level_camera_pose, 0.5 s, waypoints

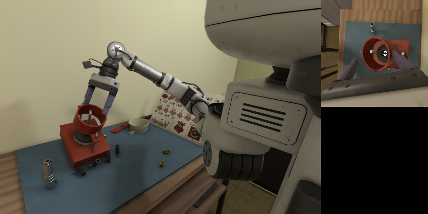R -232 201 579, -27 90 -33, -85 -7 52, 98. Base. Camera 1362, 2 30 95, 100 -7 0
R442550395473590467415493552098 B500500500

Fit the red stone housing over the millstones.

R442550395472590466415493552051 B500500501
